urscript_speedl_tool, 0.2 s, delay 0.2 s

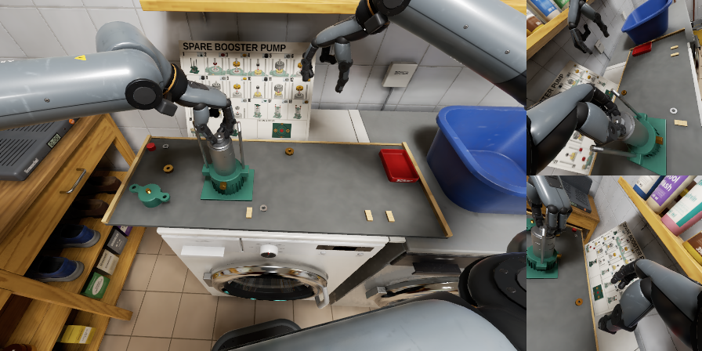R 139 271 498, 1 100 0, -74 1 68, 67, tips 16 5 124, 27 88 125, 6 89 125, -13 41 67. L -103 342 390, 1 100 -1, -78 0 -63, 13, tips 22 -32 123, 25 -64 125, 6 -59 124, -13 -42 57. Base. Head -12 52. Camera 546, 0 78 62, 100 0 0

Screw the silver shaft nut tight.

speedl(in_tool([0.000, 0.000, 0.000, 0.00, 0.00, 0.00]), a=5) # right
rq_move(74) # right
set_thumb([0.000, 0.000, 0.000]) # right
set_index([0.000, 0.000, 0.000]) # right
set_middle([0.000, 0.000, 0.000]) # right
set_ring([0.000, 0.000, 0.000]) # right
speedl(in_tool([0.000, 0.000, 0.000, 0.00, 0.00, 0.00]), a=5) # left
rq_move(254) # left
set_thumb([-0.005, 0.003, -0.005]) # left
set_index([0.000, 0.009, -0.008]) # left
set_middle([0.000, 0.000, 0.000]) # left
set_ring([-0.001, -0.009, -0.008]) # left
set_base([0.000, 0.000, 0.00])
set_head([0.00, 0.00])
